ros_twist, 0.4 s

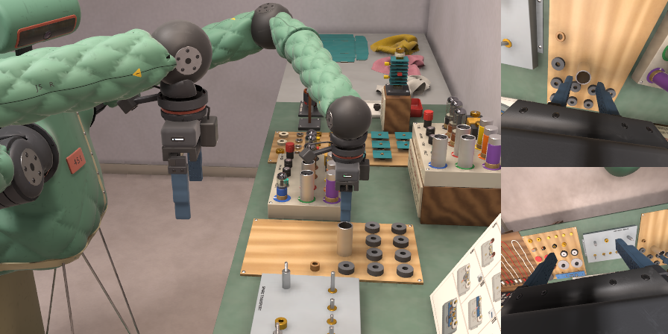R 508 -541 346, 0 0 -100, 0 100 0, 110. L 765 -157 107, 0 1 -100, 5 100 1, 44. Base. Camera 675 -1409 793, -8 90 -42, 100 7 -3

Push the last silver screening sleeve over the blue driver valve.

right_twist: {linear: {x: -0.002, y: 0.003, z: 0.002}, angular: {x: 0.00, y: 0.00, z: 0.00}}
right_gripper: {position: 0.110}
left_twist: {linear: {x: 0.001, y: -0.001, z: -0.020}, angular: {x: 0.00, y: 0.00, z: 0.00}}
left_gripper: {position: 0.044}
cmd_vel: {linear: {x: 0.000, y: 0.000}, angular: {z: 0.000}}
